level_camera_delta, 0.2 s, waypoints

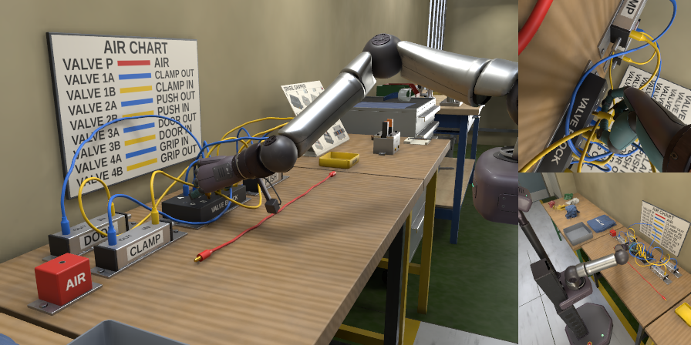R -133 296 1057, -35 39 85, -91 9 -41, 2, tips 18 35 105, 24 58 109, 6 46 63, -11 43 56, -22 42 51. Base. Camera 366, 0 24 97, 100 2 0

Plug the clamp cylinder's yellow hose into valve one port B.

R503501501500500499498t502512494i497487492m500500500r501500500l500500500 B500500500
